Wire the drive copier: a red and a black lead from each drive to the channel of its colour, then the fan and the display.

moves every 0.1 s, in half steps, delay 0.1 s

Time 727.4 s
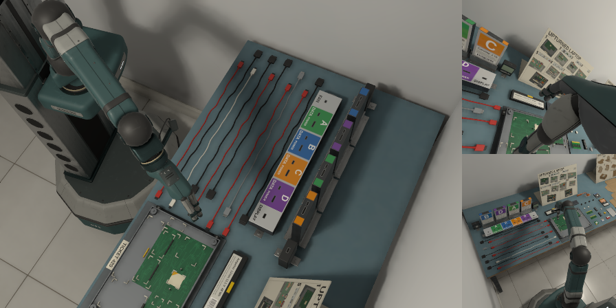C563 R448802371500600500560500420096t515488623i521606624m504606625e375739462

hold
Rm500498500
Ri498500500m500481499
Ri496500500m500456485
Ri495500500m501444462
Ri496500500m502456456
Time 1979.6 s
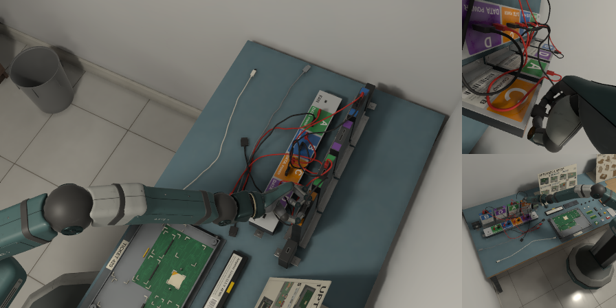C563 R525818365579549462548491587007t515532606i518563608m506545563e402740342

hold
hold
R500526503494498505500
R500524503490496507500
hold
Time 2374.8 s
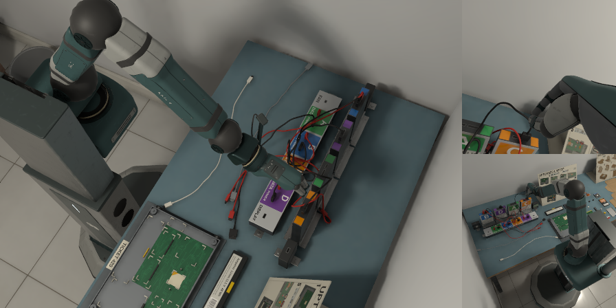C563 R517794373546589504564470429002t515534623i516559625m506544574e420692417

R451520509504514466500
R459526507505512468500
R470532504503510469500
R502546499502506478500
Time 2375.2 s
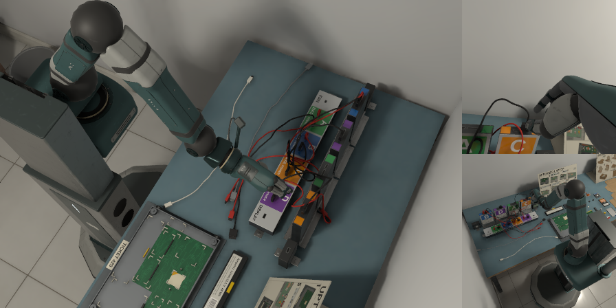C563 R509799375566575501548459423008t515530625i516564625m506544574e423694415

R541564490502500490500
R566566486
R567552485502496499500
R554536490
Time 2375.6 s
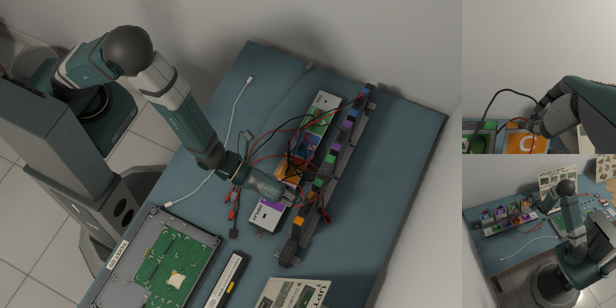C563 R520811372569572502547458422008t515530625i516564625m506544574e436707409

R539528494
R526522497500498500500
Ri499500501
hold
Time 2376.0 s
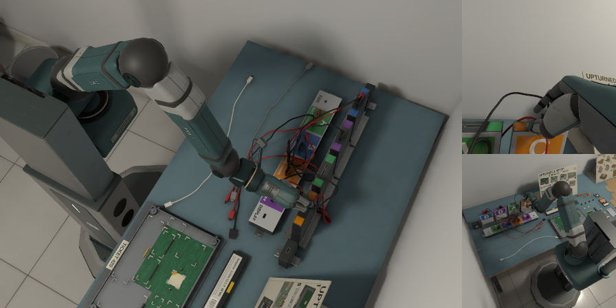C563 R526815372570572503547457423006t517532624i516563625m506544574e441712407

Ri499500500
Rt498497500
Rt498499500i500497499
Rt498503500i500495500
Ri501495500
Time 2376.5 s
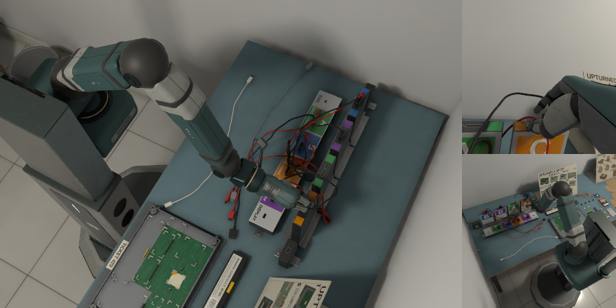C563 R526815372570572503547457423004t516533624i515561625m506543574e441712407

Ri501495500
Rt499503500i500495500
Rt499503500i500495500
Ri500495500
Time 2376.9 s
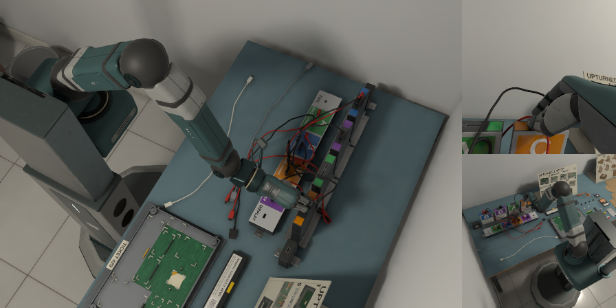C563 R526815372570572503547457423000t515537624i516555626m506543574e441712407

Rt500503500i501494499
Rt500504500i501494499
Ri501494498
Rt500505500
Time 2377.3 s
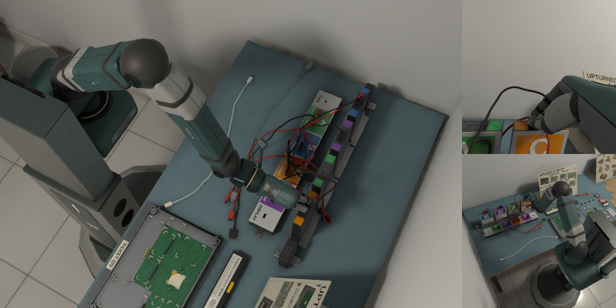C563 R526815372569572503547458423000t515538625i517552626m506543574e441712407

Rt500502499i500497499
Rt500506498i501494498
R503502500t501510497i502489497m500500497
Rt501511496
Ri502489496m500500497
Rt501511496m500500497
Rt501512496i502489496m500500497
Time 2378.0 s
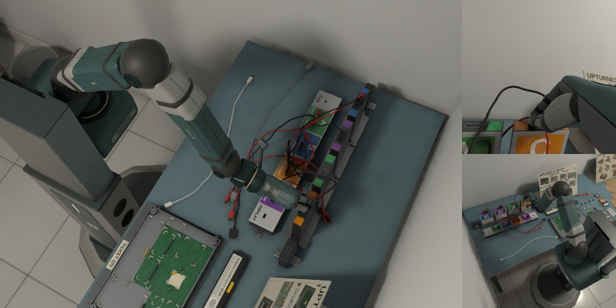C563 R526815372569572503547458423000t516539625i517551625m506544571e441712407

Rm500500497
Rt500509497i501492497m500500497
Rt500507498i500494498m500500497
Rm500500497
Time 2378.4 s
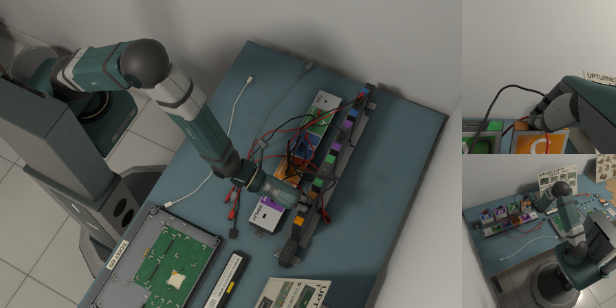C563 R526815372569572503547458423000t516539625i518550625m506544567e441712407

Rt500507498
Rt500506498i500495498m500500499
Rt500508498i501494498
Ri501493498m500500501
